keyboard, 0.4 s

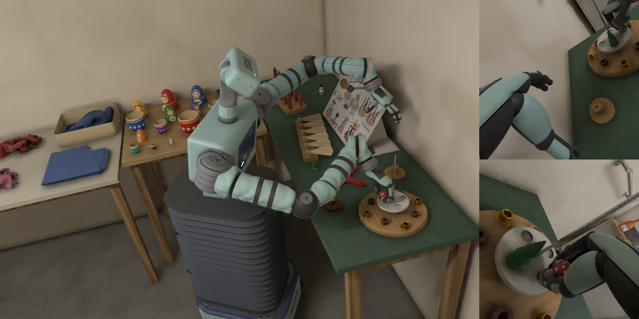R 337 1011 1112, 1 99 -11, 64 -9 -76, 8, tips 13 25 104, 17 48 105, 4 44 104. L 403 874 1404, 0 100 0, -62 0 78, 81, tips 13 26 94, 18 -104 94, 3 -104 96. Base. Camera 1897, -9 57 82, 99 16 0

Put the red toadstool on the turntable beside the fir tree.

R> f7 x8
